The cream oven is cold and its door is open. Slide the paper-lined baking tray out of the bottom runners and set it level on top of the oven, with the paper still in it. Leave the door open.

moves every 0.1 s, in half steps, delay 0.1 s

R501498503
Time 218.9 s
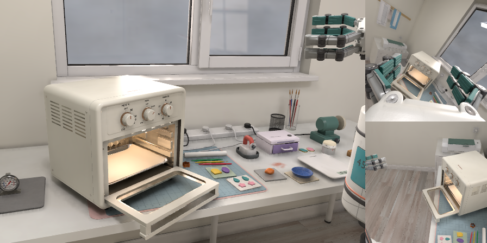C518 R569505435410507543540471587120e663416470

R501502503
R501510503e498514499
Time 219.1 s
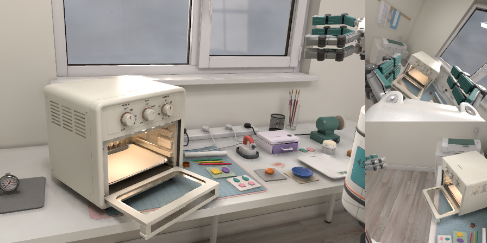C518 R569505435410507543540470587120e662416470

R503522503e501528503
R502534505e501538503
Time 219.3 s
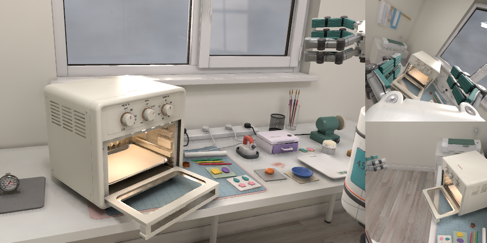C518 R569507435410507543540470587120e662417469

R501542503e495542491
R501548503e491544485
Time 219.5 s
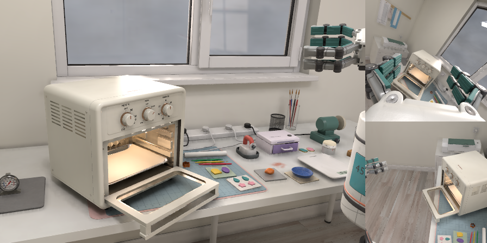C518 R569512435410507543540470587120e662421470

R501544503e495542491
R503538503e498540499
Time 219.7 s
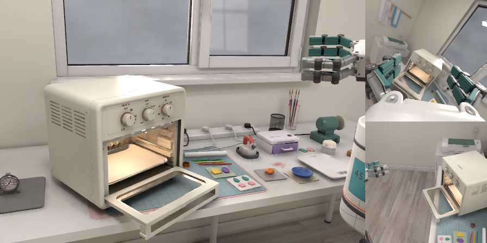C518 R569518435410507543540470587120e661426468

R502536505e500540500
R500538504e500540500
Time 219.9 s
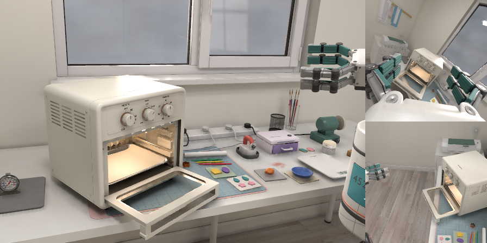C518 R569522435410507543540470587120e661431468

R501534503e500538500
R502534501e500538500
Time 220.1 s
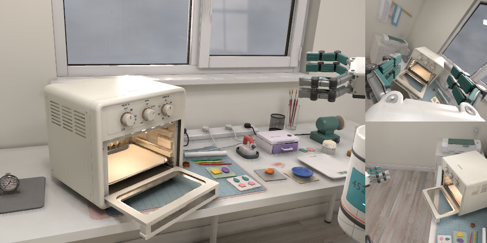C518 R569527435410507543540470587120e661435468

R503536503e500540500
R501538503e500542500
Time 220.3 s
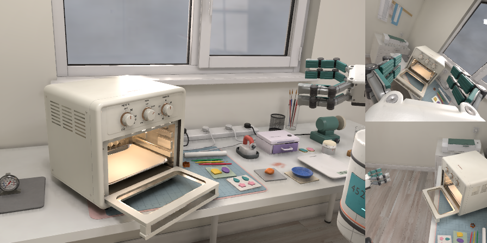C518 R569531435410507543540470587120e661440468

R501538503e500542500
R501538503e500542500
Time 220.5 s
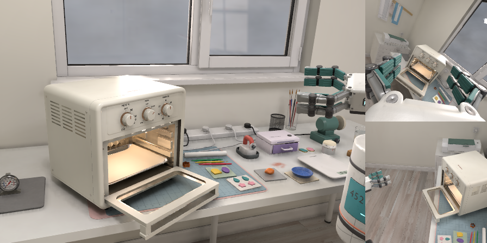C518 R569535435410507543540470587120e661444468

R500538504e500542500
R500534504e502540505
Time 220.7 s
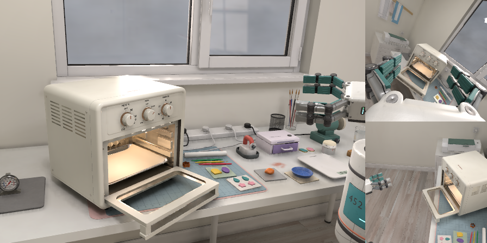C518 R569540435410507543540470587120e661449468

R503524503e507536514
R503512503e507522509
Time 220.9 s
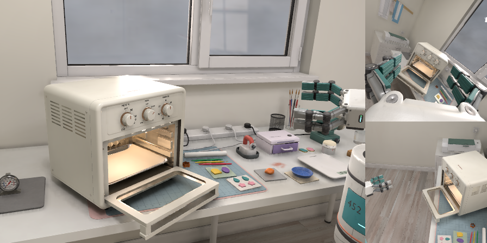C518 R569543435410507543540470587120e662453469

hold
hold
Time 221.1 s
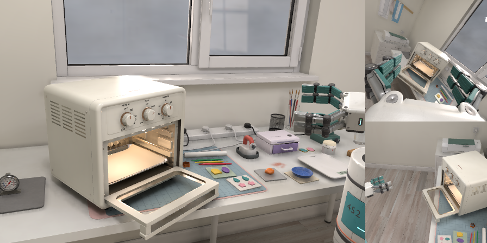C518 R569545435410507543540470587120e663456471

hold
hold
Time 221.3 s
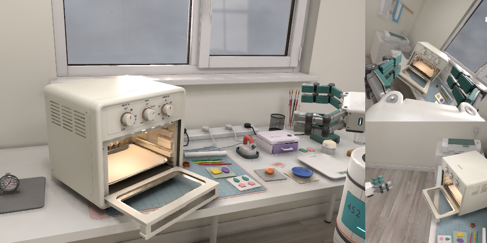C518 R569545435410507543540470587120e663456470

hold
R492506510495502502500
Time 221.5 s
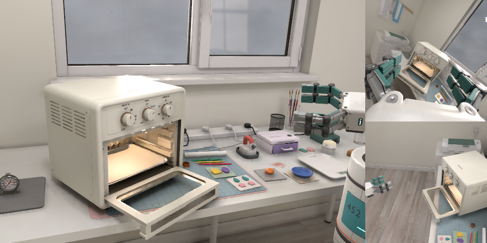C518 R569545435410507543540470587120e663456470

R482516518488506504493
R472522525482510506500
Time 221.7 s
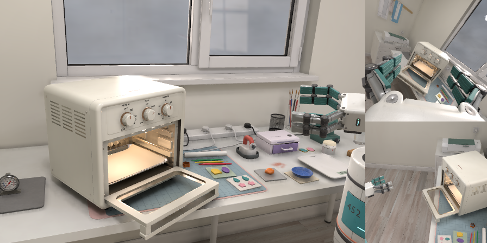C518 R568546436411507544541473587120e662456469

R467526532482510508488
R460532539476512510500
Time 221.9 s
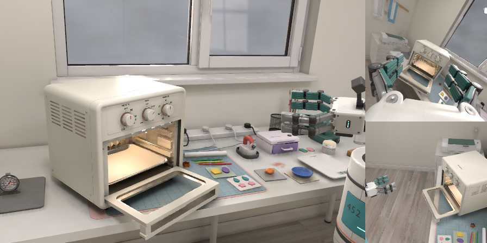C518 R565548438412508546544479587113e659457467

R454538543472516510493
R448542546470516509500
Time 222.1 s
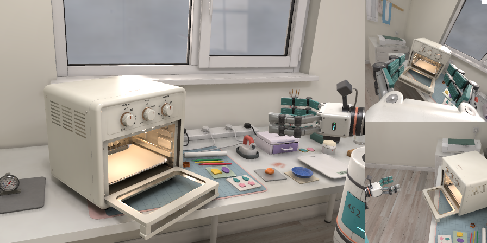C518 R559553444414509551550491586104e655459463

R447544545469516511494
R448544546468516510500
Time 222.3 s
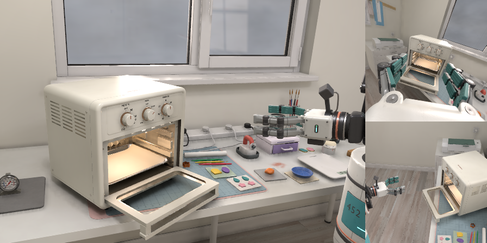C518 R553558448417512555555503583097e649461460

R448544546468516510493
R450542546469516511500
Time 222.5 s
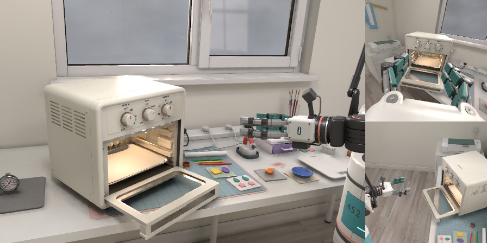C518 R547563453420515558560515579091e643463458

R448544546470516509494
R447544545470516509500
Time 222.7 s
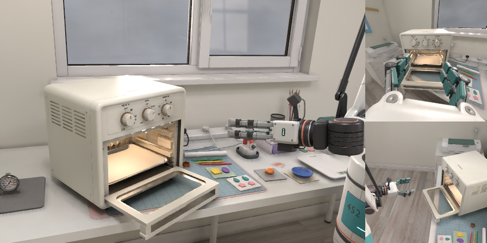C518 R543567457422517560563524574087e637466457

R448544546468516510494
R449542544468516510500
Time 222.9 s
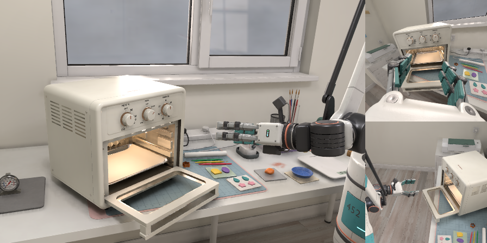C518 R535574463426522563567537565078e631468457

R449542544469516511494
R448542546469516511500
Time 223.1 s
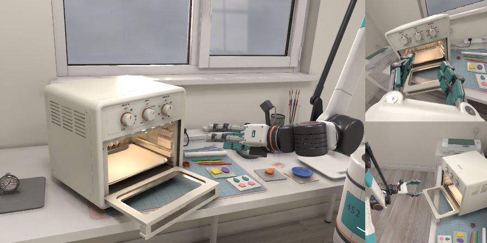C518 R529579468429527565568548555071e626471458

R447544545469516511493
R447544543470516509500
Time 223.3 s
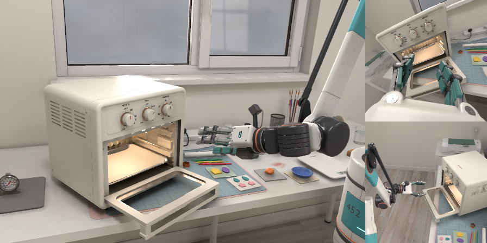C518 R523584473432531566569557544065e620473459

R447542543468516510494
R449542544468516510500
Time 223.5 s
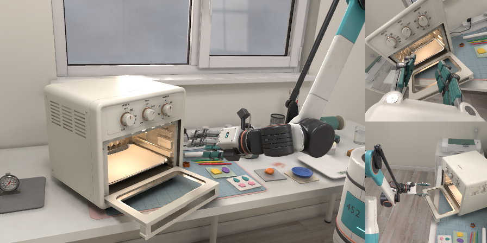C518 R517589478435536566569564533058e615476461

R449542544469516511494
R449542544469516511500
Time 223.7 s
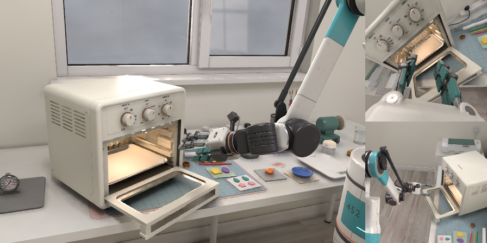C518 R511594483437542566568571520051e611479463

R449544544469514511494
R449544544469514511500
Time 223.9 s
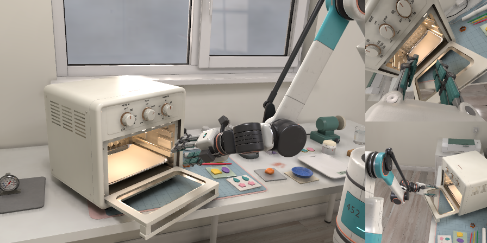C518 R505599488439546565565575507045e606481466

R447542543469516511494
R448542541469516511500
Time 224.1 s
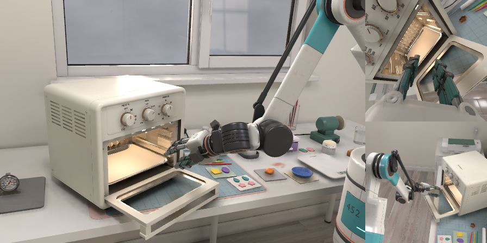C518 R500604491440550563563578498042e602485469

R450542542469516511494
R453538541472514510500
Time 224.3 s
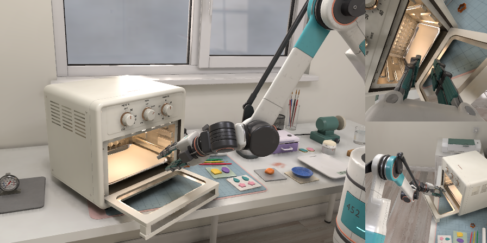C518 R493610497443556560558579481032e598488472

R457534536475512509500
R465528527480510507497
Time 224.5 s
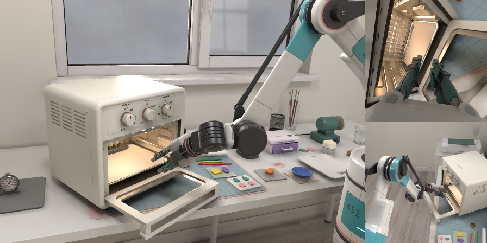C518 R487615502444560557553579470029e595491476

R474520522484508506495
R480514518487506505500
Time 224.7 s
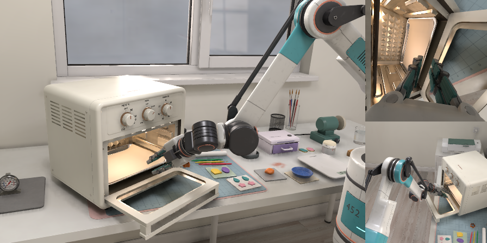C518 R483618504444562555550578462024e592494478

R485512515490506504500
R492506508
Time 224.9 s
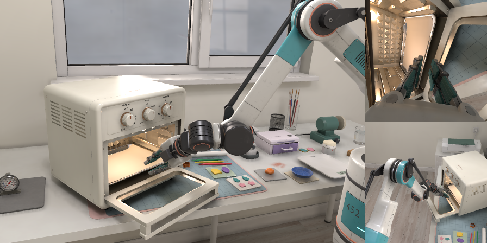C518 R482619506444564553548577458024e591495480

R497500501497500501500
R503496499
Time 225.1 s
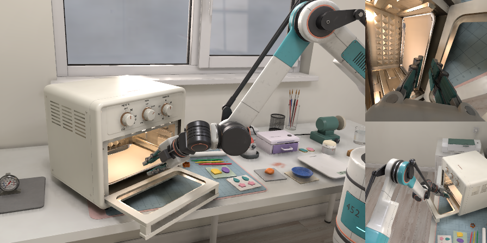C518 R480621507444564553547577456024e590497481

hold
hold
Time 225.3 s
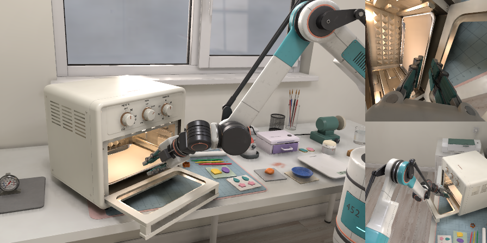C518 R480620507444565552547576455024e590496481

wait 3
R503494499
hold
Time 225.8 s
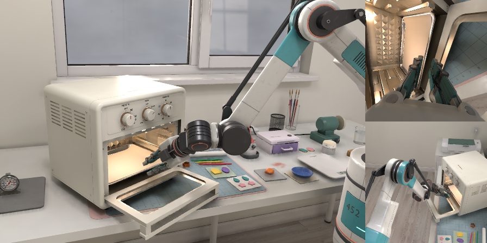C518 R480620507444565552547576455024e590496481

hold
hold
R498500506499500497500
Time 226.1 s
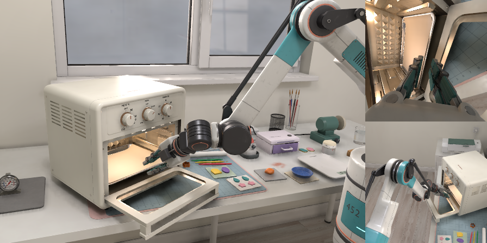C518 R480620507444565552547576455024e590496481

R494506515496500494500
R486512524492498492500
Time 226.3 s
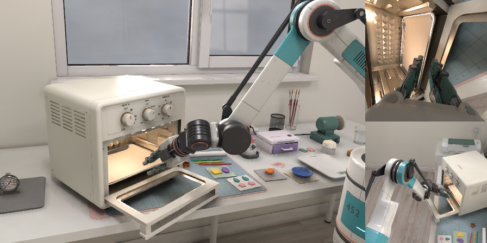C518 R480620507445565552547576455024e590496481

R481516531490498492500
R480520528492498492500
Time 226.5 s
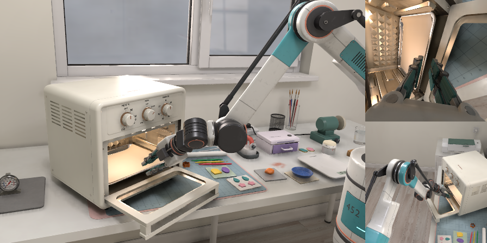C518 R478622510447568550550573453024e589497483

R481522525496498494500
R484522517
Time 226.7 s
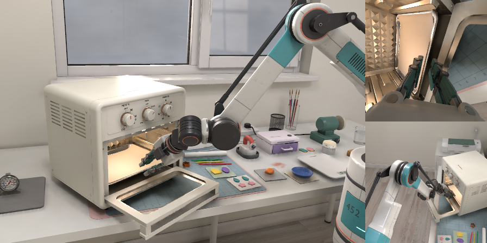C518 R476625513448572547552570451024e588499486

R486518514
R489514511
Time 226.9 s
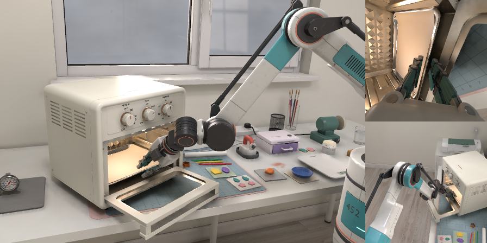C518 R474628516449573547554569451024e586502487

R492510510
hold
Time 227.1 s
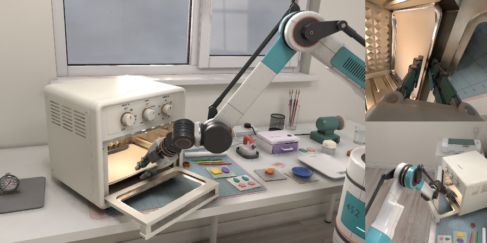C518 R472630517449572547554569451024e584504488

hold
R503496499500500500476
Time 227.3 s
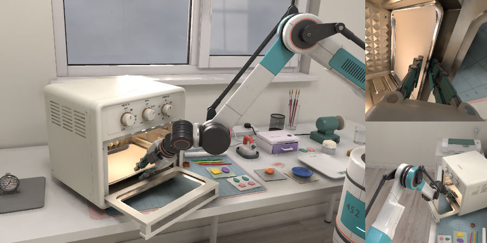C518 R471631518449572547554569451024e584505488

hold
hold
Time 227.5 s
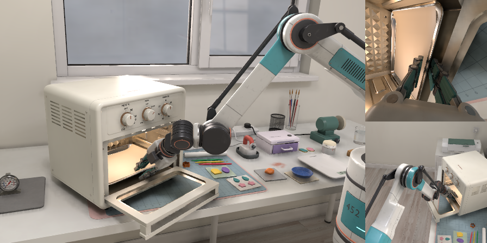C518 R471630518449572547554569451024e584505488

hold
hold
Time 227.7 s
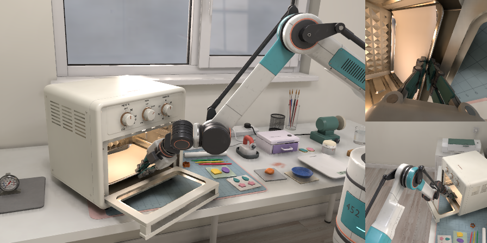C518 R471630518449573547554569451009e584505488

hold
hold
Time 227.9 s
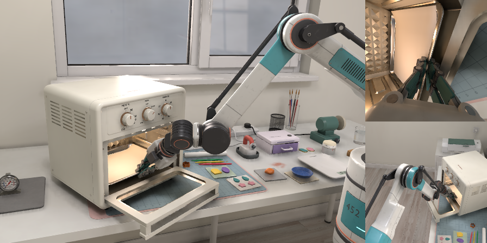C518 R471630518450573546554568451008e584505488

hold
R512494492500500500500
R523490481499500497500
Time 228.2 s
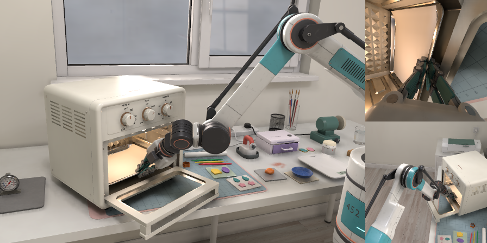C518 R472630518450573546554568451008e584505488

R536488465496500498500
R549488455498500499500
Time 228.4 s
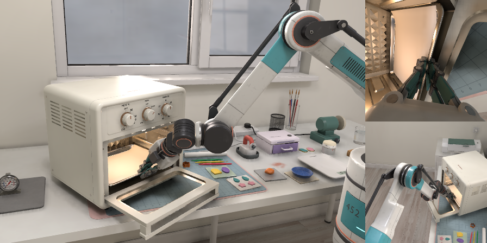C518 R475630515451574545555567450008e585503488

R564488446500500500500
R569490438498500499500
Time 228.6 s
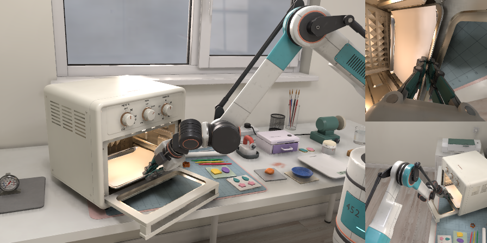C518 R480629510451575545555566449008e587500485

R573492435
R573492435501500498500
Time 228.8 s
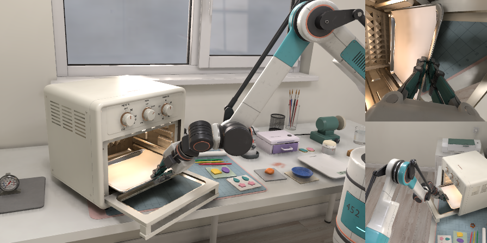C518 R488628502452576544556565449008e590496482

R573492435501500498500
R575492436
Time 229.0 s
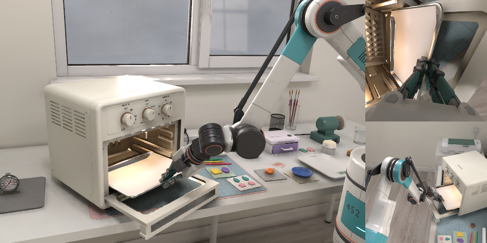C518 R496628495453576544556565449008e592493478

R575494436
R573494435
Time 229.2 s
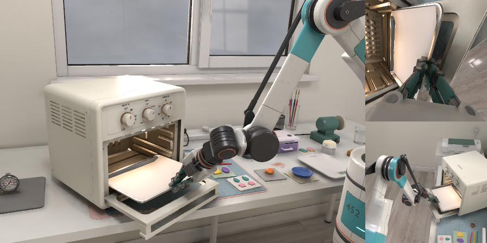C518 R504627488453576544556565449008e595491474

R572494437500500500500
R572488437
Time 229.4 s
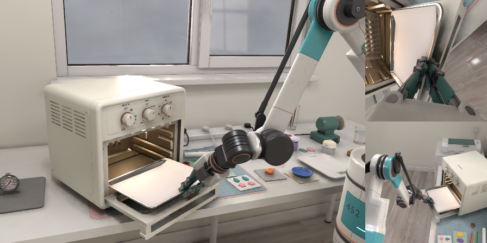C518 R512627480453576544556565449008e598489469

R565466443501500503500
R556440450
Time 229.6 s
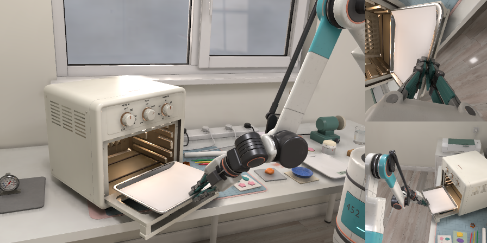C518 R518627475453577544557564448008e601487465

R547418459503500503500
R540404467504500506500
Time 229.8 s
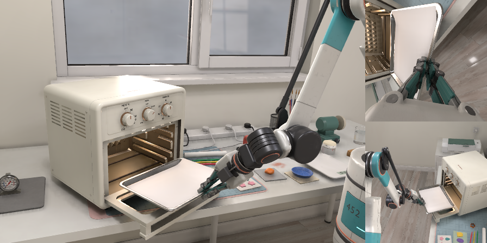C518 R526618468453576544556565449008e608481462

R527396477
R517394485503498503500
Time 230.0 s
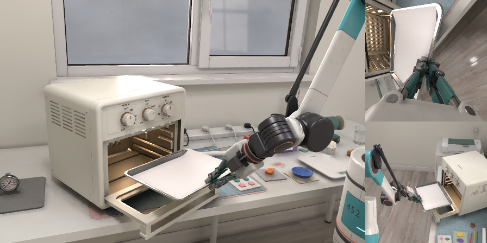C518 R529610465452575545555566449008e617474463

R509392495
R503390499
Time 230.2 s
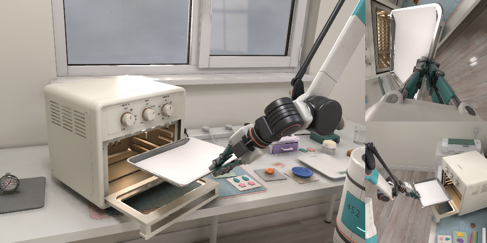C518 R531596463452575545556566450008e627467466

R501390503
R501390503
